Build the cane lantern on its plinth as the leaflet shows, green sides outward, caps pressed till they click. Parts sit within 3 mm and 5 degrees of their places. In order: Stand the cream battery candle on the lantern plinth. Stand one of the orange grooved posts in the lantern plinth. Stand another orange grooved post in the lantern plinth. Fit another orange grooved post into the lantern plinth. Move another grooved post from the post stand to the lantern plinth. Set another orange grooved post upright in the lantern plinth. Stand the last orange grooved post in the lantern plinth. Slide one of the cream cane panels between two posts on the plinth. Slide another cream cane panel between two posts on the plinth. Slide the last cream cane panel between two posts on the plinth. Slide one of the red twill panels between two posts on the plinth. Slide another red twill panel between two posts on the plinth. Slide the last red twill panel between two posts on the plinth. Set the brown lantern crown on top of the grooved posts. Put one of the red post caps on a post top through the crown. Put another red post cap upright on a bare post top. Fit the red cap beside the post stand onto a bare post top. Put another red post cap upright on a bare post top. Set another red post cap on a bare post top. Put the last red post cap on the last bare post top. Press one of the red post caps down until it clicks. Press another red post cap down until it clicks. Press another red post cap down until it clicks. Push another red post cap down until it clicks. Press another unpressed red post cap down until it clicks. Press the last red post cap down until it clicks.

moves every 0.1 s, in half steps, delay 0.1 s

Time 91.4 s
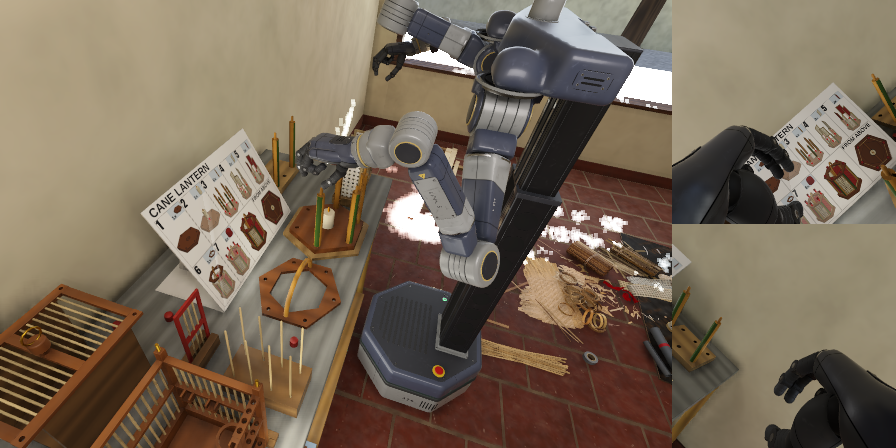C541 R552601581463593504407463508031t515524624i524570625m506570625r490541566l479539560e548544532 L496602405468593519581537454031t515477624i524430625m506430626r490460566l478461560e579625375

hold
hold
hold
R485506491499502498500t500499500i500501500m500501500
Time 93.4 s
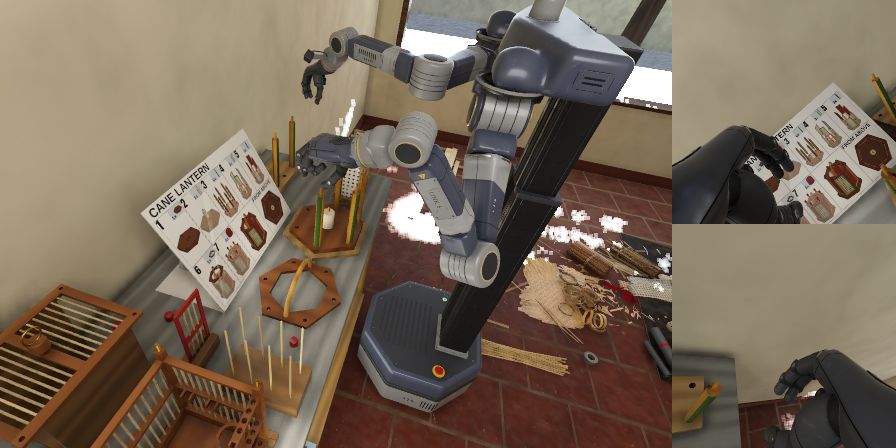C541 R484617544499600503445497584033t515523624i524571625m506571625r490541566l479539560e561570474 L496602405468593519581537454031t515477624i524430625m506430626r490460566l478461560e579625375

R444522470496514500500
R471524484
R493524494498502501500e487512521
Re489502515
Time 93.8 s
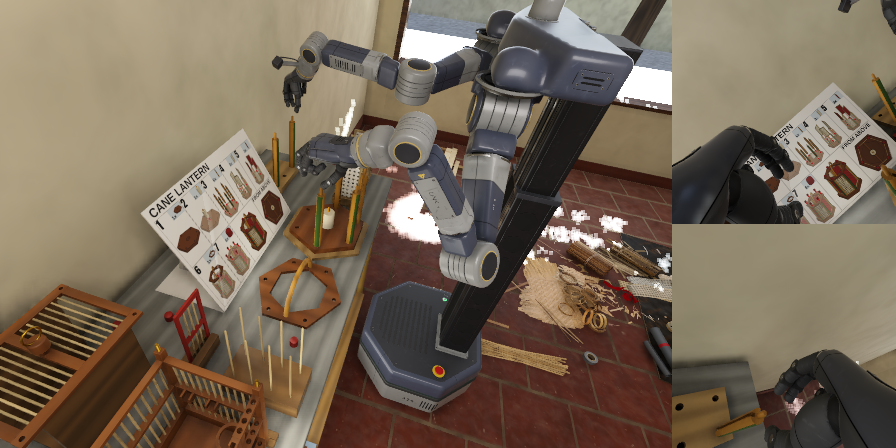C541 R473622539501600501453500588033t515523624i524571625m506571625r490541566l479539560e557573479 L496602406468593519581537454031t515477624i524430625m506430626r490460566l478461560e579625375

R503502501
hold
hold
R505522502
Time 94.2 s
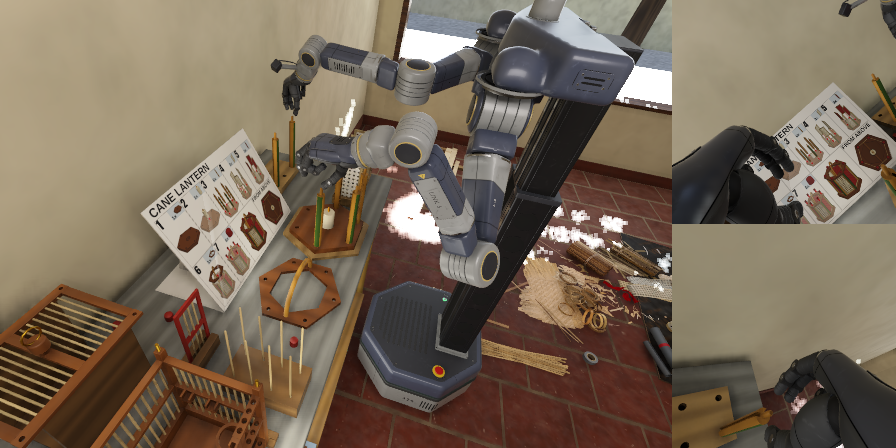C541 R473623538500600500453500588033t515523624i524571625m506571625r490541566l479539560e557573479 L496602405468593519581537454031t515477624i524430625m506430626r490460566l478461560e579625375

R507546501t500505500i500497500m500496500
R507558501i500496500
R505554502t500505500i500496500m500495500
R505542502t500504500i500496500m500495500e492520517
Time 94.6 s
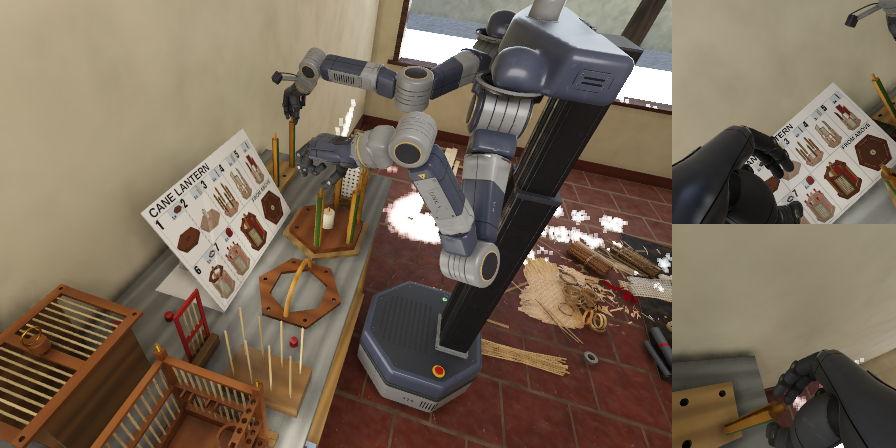C541 R473634538500600500453500588025t515527624i524567625m506567625r490541566l479539560e558580480 L496602405468593519581537454031t515477624i524430625m506430626r490460566l478461560e579625375

R505528502t500504500i500496500m500495500
R504514500t500504500i500496500m500495500
Rt500504500i500496500m500495500
Rt500499500i500495500m500495500
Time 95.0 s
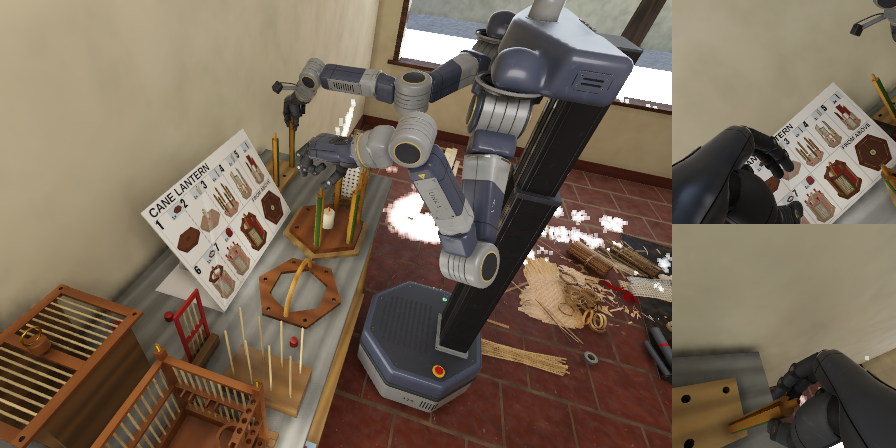C541 R473638538500600500453500588017t515531625i524563625m506561625r490541566l479539560e558581480 L496602405468593519581537454031t515477624i524430625m506430626r490460566l478461560e579625375

Rt500503499i499499500m500499500
Rt501509497i499499499m500499498r500500498l500501498
Rt502514496i499498499m500498498r500500497l500500497
Rt501512497i499496499m500496498l501500497
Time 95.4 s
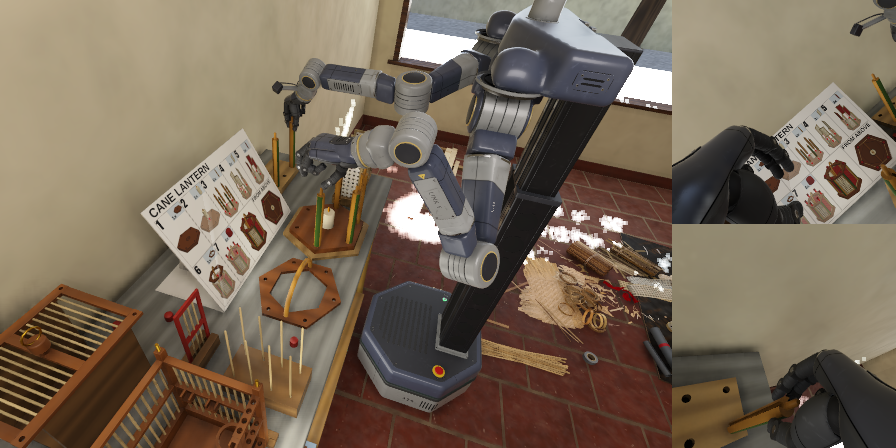C541 R473638538500600500453500588014t515533624i524563625m506561625r490541564l479539558e558581480 L496602405468593519581537454031t515477624i524430625m506430626r490460566l478461560e579625375

Ri499494498m500495498r500500497l501500497
Rt501509498r500500497
Rl500500498
Rt501510497r500500497l500500498
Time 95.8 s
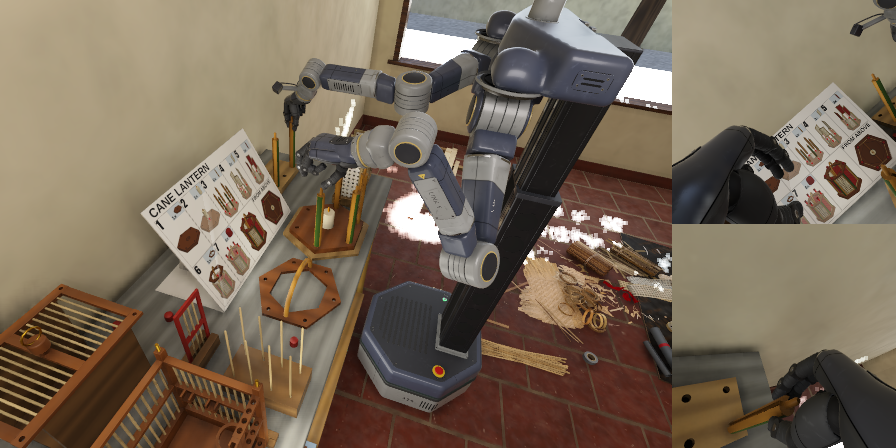C541 R473638538500600500453500588014t515533624i524563625m507560625r491540561l479539555e558581480 L496602405468593519581537454031t515477624i524430625m506430626r490460566l478461560e579625375

R504498500
Rr500501497l500501498
hold
R505498502
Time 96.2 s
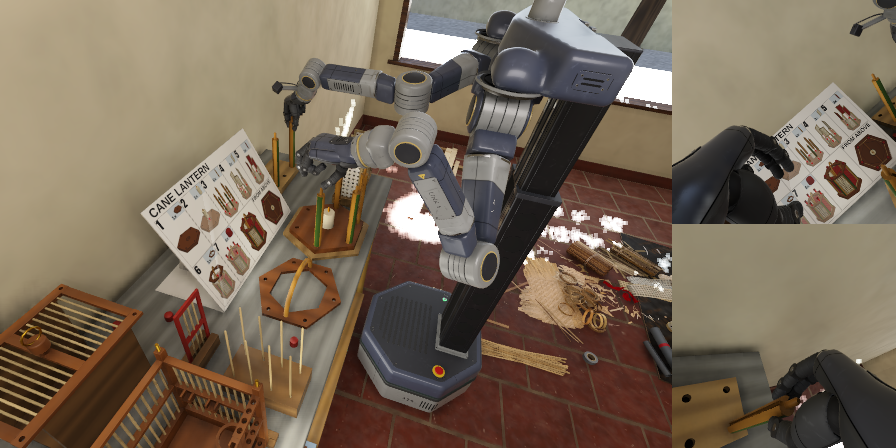C541 R473638538500600500453500588014t515533624i524563625m507561625r491541558l479540553e558581480 L496602405468593519581537454031t515477624i524430625m506430626r490460566l478461560e579625375

Rr499501498l500501499
R505490502
R504474500
R506462493500496500500
R510458483500492500500
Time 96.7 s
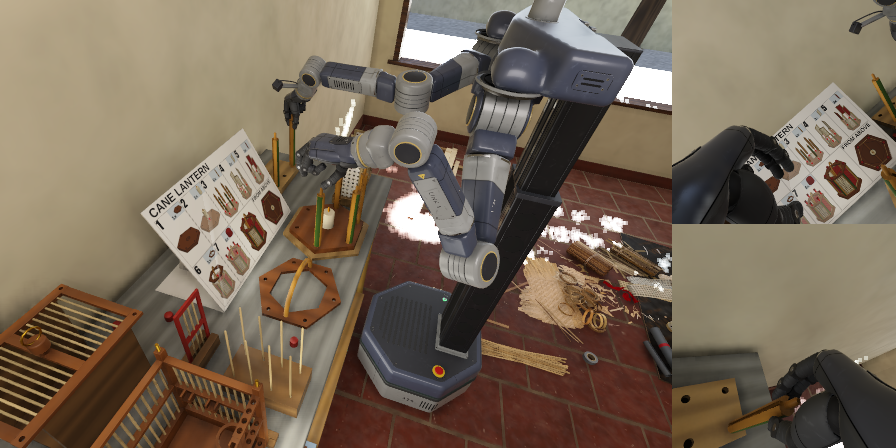C541 R473634538500600500453500588014t515533624i524563625m507561625r490542556l478541551e558579479 L496602406468593519581537454031t515477624i524430625m506430626r490460566l478461560e579625375

R516466465500478500500
R521480443500458500500e527474460
R524490433498444501500
R523496436498438501500
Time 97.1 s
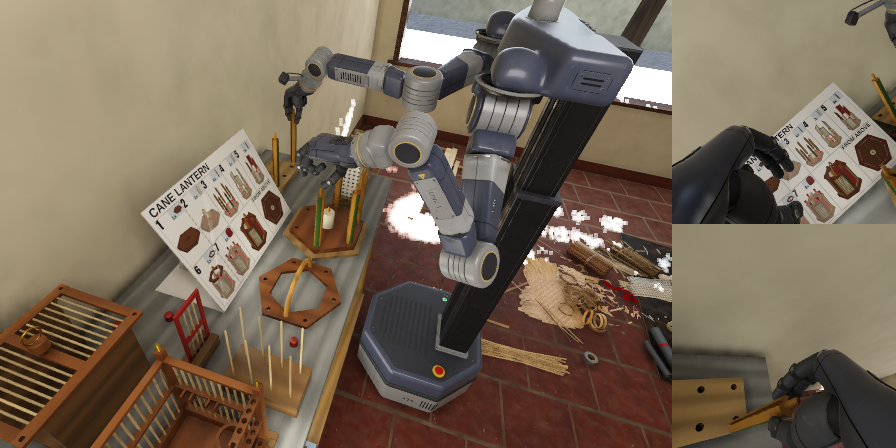C541 R475629530501600500438500578014t515533624i524563625m507560625r490542556l478541551e563574472 L496602406468593519581537454031t515477624i524430625m506430626r490460566l478461560e579625375

R521498448500436500500
R518498455500436500500e506460493
R516498461500436500500e497458503
R517498462500436500500e491468510
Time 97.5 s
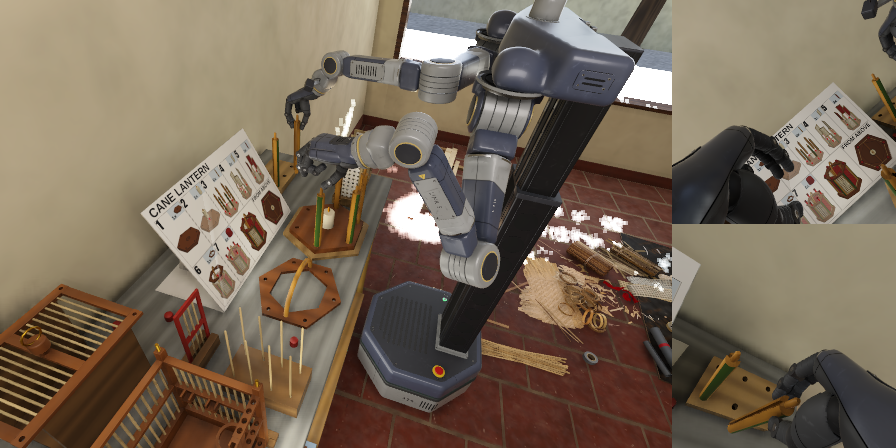C541 R479628516500600500407500536014t515533624i524563625m507560625r490542556l478541551e569562466 L496602405468593519581537454031t515477624i524430625m506430626r490460566l478461560e579625375

R516498465500436500500e487482514
R516498465500436500500e482490519
R515498468500436500500e481488521
R515500470500436500500e473494529
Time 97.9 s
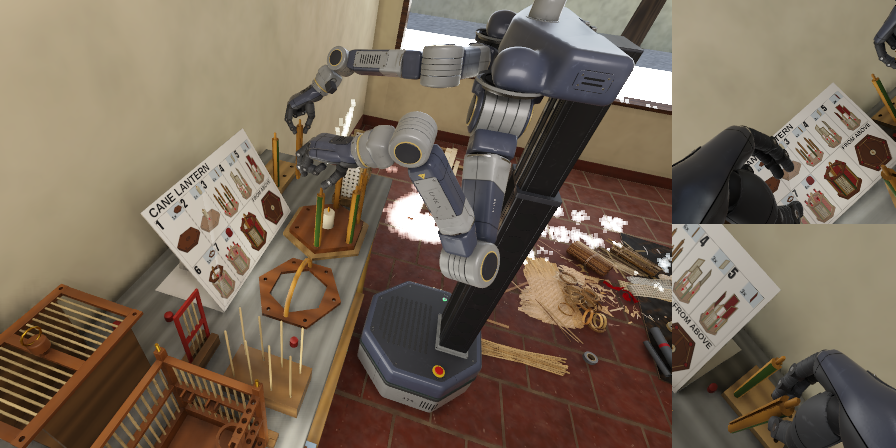C541 R482627508500600500401500489014t515533624i524563625m507560625r490542556l478541551e567557468 L496602405468593519581537454031t515477624i524430625m506430626r490460566l478461560e579625375

R515500468500436500500e473500529
R514498466500436500500e475502528
R516498465500436500500
R517498462498436501500
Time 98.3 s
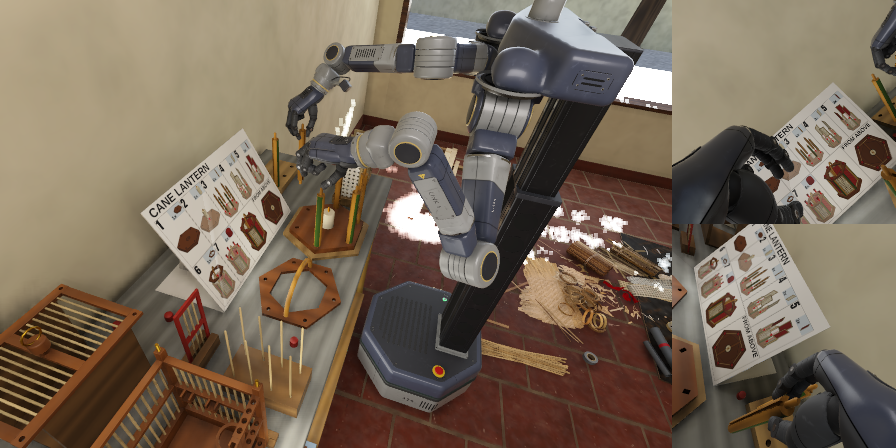C541 R484627500500600500417500444014t515533624i524563625m507560625r490542556l478541551e563556473 L496602406468593519581537454031t515477624i524430625m506430626r490460566l478461560e579625375

R516500461498436501500
R517498458500436500500e479512526
R521498452500438500500e482510523
R523496442500438500500e483510520
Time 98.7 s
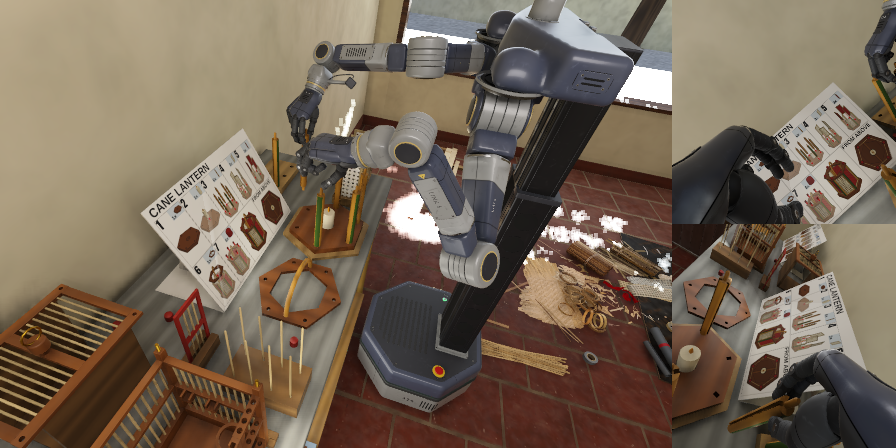C541 R487626491500600500454500411014t515533624i524563625m507560625r490542556l478541551e560557476 L496602405468593519581537454031t515477624i524430625m506430626r490460566l478461560e579625375

R524500438500442500500
R524504438497450499500
R520514450499466498500
R513526475500484500500t500510497m499495498r500501499l500501499
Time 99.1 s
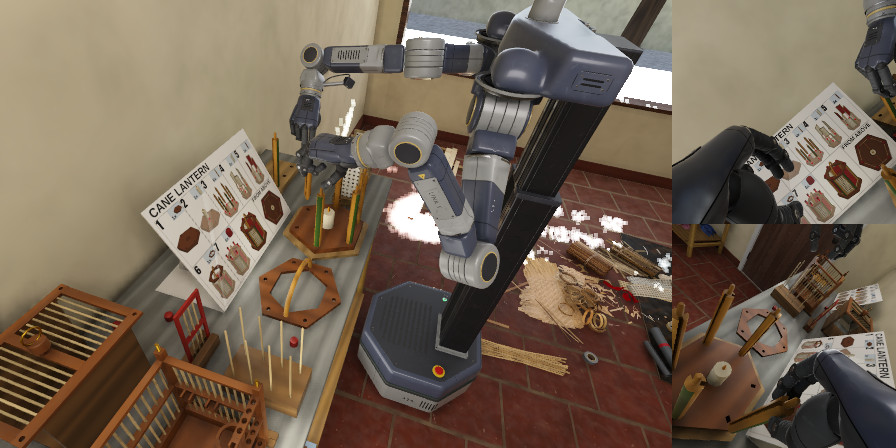C541 R491627479500600500490500401014t515533624i524563625m507560625r490542556l478541551e559559477 L496602405468593519581537454031t515477624i524430625m506430626r490460566l478461560e579625375

R508524492
hold
R503500503498500501500
hold
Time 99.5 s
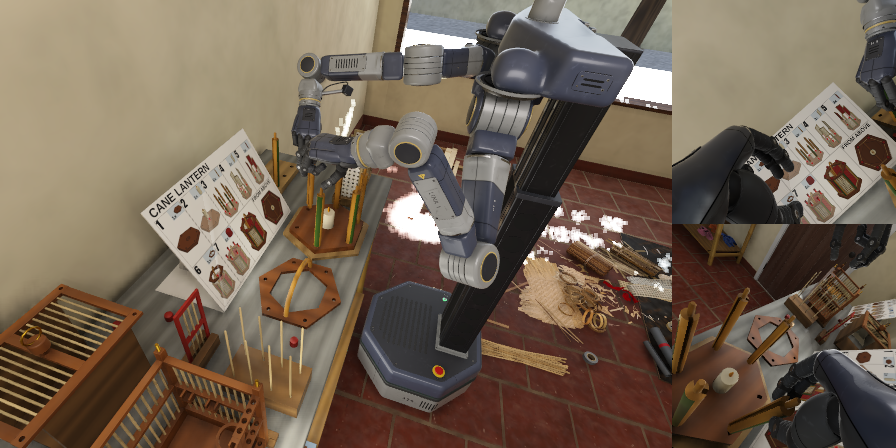C541 R492631475500600500497500400014t514533624i524563625m506560625r490543555l478542550e559562476 L496602406468593519581537454031t515477624i524430625m506430626r490460566l478461560e579625375

hold
R503502503
R500506504
R498508505
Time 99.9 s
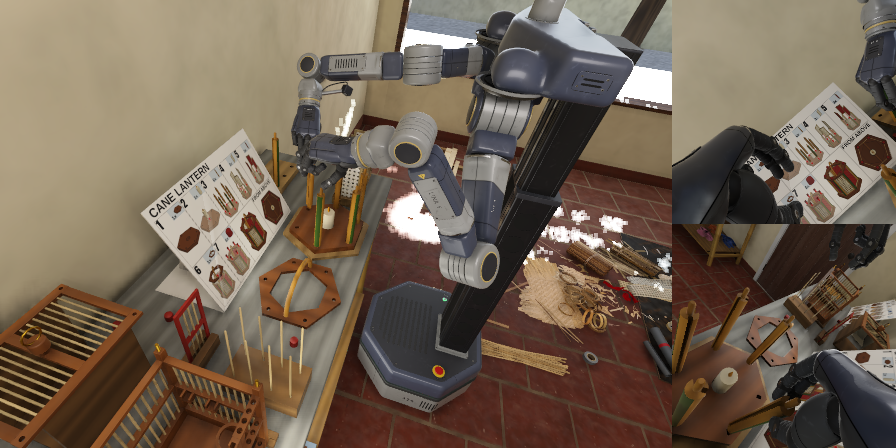C541 R491631475500600500497500400014t514533624i524563625m506560625r490543555l478542550e559562477 L496602405468593519581537454031t515477624i524430625m506430626r490460566l478461560e579625375

R500508504
R503510503
R505512502
R505512502
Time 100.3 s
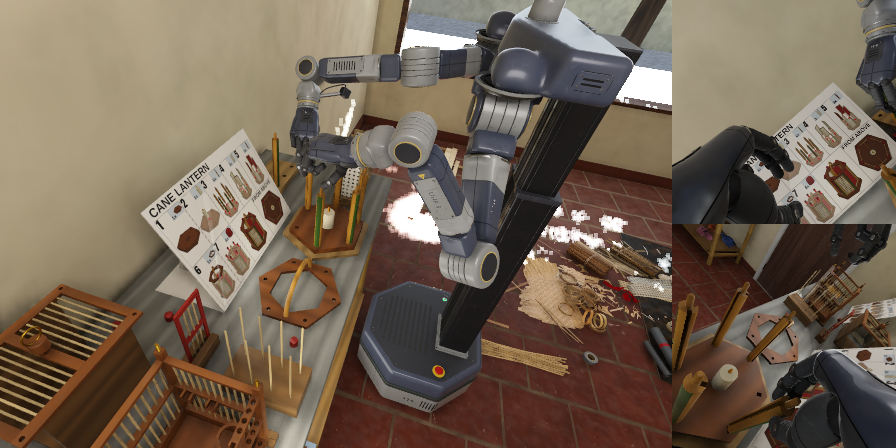C541 R491633475500600499497499400014t514533624i524563625m506560625r490543555l478542550e558563477 L496602406468593519581537454031t515477624i524430625m506430626r490460566l478461560e579625375

R505510502
R504510500
R504510500
R505512502502500499500
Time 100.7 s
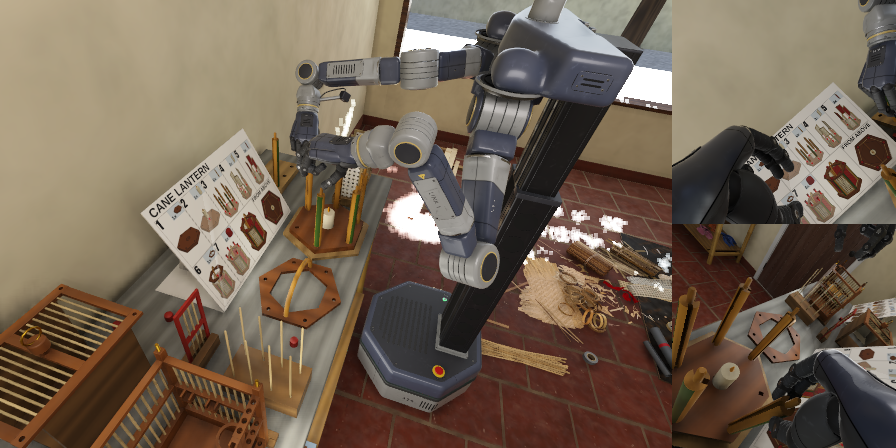C541 R491636475500600500497500400014t514533624i524563625m506560625r490543555l478542550e558565478 L496602405468593519581537454031t515477624i524430625m506430626r490460566l478461560e579625375

R505512502
hold
hold
hold
